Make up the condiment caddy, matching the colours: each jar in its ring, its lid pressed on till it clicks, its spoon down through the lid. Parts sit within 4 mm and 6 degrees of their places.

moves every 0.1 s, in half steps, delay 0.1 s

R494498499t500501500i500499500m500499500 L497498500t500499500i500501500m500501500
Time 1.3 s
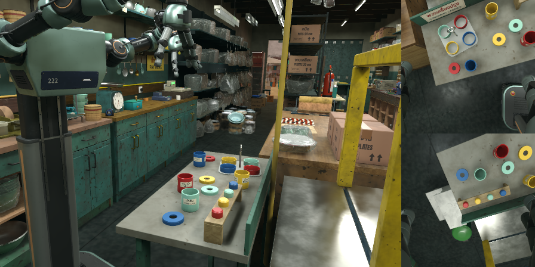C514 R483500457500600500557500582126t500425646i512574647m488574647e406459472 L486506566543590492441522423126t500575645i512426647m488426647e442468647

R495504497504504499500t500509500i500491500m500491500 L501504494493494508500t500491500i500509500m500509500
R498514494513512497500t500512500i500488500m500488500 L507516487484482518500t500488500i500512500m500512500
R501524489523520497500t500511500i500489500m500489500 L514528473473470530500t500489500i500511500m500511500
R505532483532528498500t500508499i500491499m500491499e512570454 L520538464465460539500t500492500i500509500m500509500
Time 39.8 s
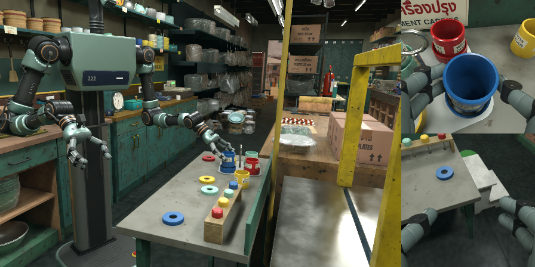C514 R418576467567558453442500419074t500454646i512545646m488545647e314564535 L533600558569560460449501414053t500538645i512468646m488468647e436570637

L498522501500500500500
L498514501
L498506501t500494499
L498500501
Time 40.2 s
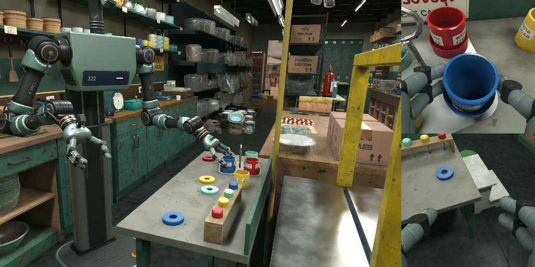C514 R418576467567558453442500419074t500454646i512545646m488545647e314564535 L533605558569560460449501414053t500538645i512468646m488468647e435570637

hold
Lt500493499
Lt500494499m500505499
Lt500498500i500501500m500502500
Lt500501500i500499500m500499500
Lt500502500i500498500m500498500
L497494503t500503500i500496500m500496500
L486478509t500504500i500495500m500495500
L474458516t500511500i500486500m500486500
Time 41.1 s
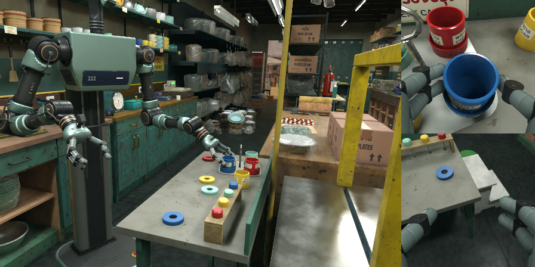C514 R418576467567558453442500419074t500454646i512545646m488545647e314564535 L533605558569560460449501414058t500541645i512466647m488466647e435570637

L467432516499504498500t500519500i500479500m500479500
L471420505499508498500t500514500i500482500
L491436466499514498500t500507500
L515466426497518497500
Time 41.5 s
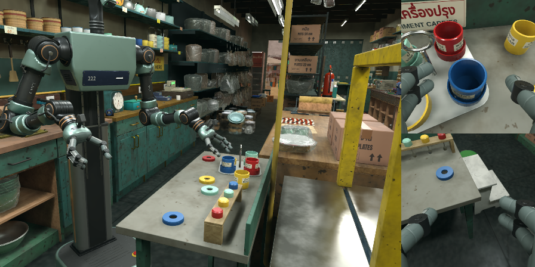C514 R418576467567558453442500419074t500454646i512545646m488545647e314564535 L527592561568559457447501415093t500557646i512448647m488447647e432570641

L527496403497520497500
L527510396496520498500
L524518399496520498500
L523520407496518498500
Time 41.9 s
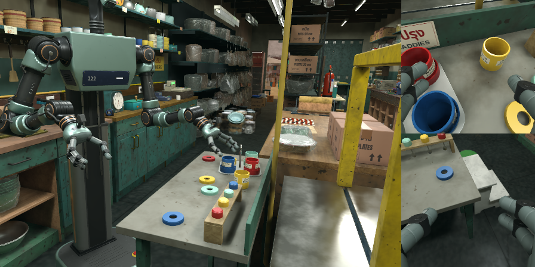C514 R418576467567558453442500419074t500454646i512545646m488545647e314564535 L532590542563557447436500424097t500558646i512444647m488443647e438569627

L520520422497514497500
L513516440499512498500
L508508468
L504500492
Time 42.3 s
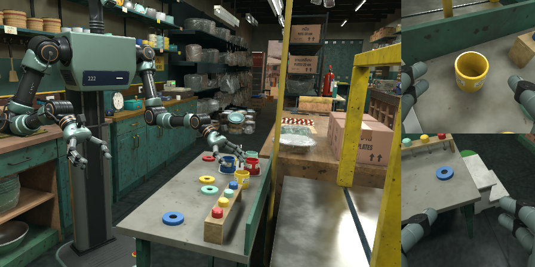C514 R418576467567558453442500419074t500454646i512545646m488545647e314564535 L535594524557556440428500431097t500558646i512444647m488443647e445565615

hold
hold
hold
hold
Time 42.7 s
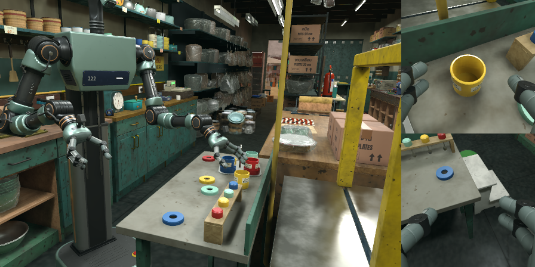C514 R418576467567558453442500419074t500454646i512545646m488545647e314564535 L536594523557556439427500432097t500558646i512444647m488443647e446565614

L508516491t500489500i500508500m500508500
L518534481t500486500i500512500m500511500
L524542476i500512500m500512500
L524542476i500512500m500512500
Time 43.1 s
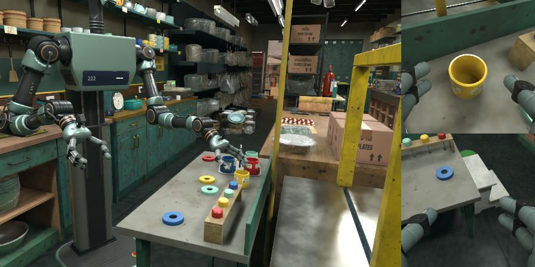C514 R418576467567558453442500419074t500454646i512545646m488545647e314564535 L538598521557556439427500432083t500549646i512450647m488449647e448563612

L519532482i500512500m500512500
L511522491t500497500i500505500m500510500
L503510497t500494500i500505500m500505500
Lt500495500i500504500m500503500
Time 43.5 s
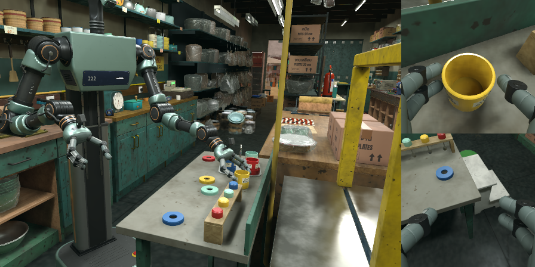C514 R418576467567558453442500419074t500454646i512545646m488545647e314564535 L542605516557556439427500432064t500544646i512463647m488463647e453560607

Lt500493499i500507499m500506499
Lt500497500i500502500m500502500
L500494503t500495499i500503499m500504499
L500472503t500487498i500509498m500509498
